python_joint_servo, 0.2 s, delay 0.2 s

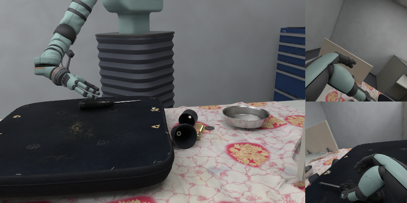R joints -17 30 35 72 123 -61 -1, 301 -551 136, 56 66 -49, 76 -65 -1, 55, tips 13 5 104, 18 73 105, 3 73 105. L joints 65 50 -35 86 -90 50 -138, 575 72 577, -13 -95 -30, -99 12 2, 81, tips 13 10 103, 18 -89 104, 3 -89 105. Torso joints 375. Camera 983 -1083 354, -61 73 -29, 77 63 -4
right.servo_j([-0.299, 0.525, 0.604, 1.252, 2.147, -1.058, -0.014])
right.gripper.move(0.055)
right.move_thumb(0.013, 0.005, 0.104)
right.move_index(0.018, 0.073, 0.105)
right.move_middle(0.003, 0.073, 0.105)
left.servo_j([1.135, 0.873, -0.614, 1.495, -1.579, 0.868, -2.404])
left.gripper.move(0.081)
left.move_thumb(0.013, 0.010, 0.103)
left.move_index(0.018, -0.089, 0.104)
left.move_middle(0.003, -0.089, 0.105)
torso.move(0.375)

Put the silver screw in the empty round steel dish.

right.servo_j([-0.339, 0.548, 0.601, 1.339, 2.135, -1.035, 0.059])
right.gripper.move(0.056)
left.servo_j([1.136, 0.871, -0.615, 1.492, -1.579, 0.868, -2.406])
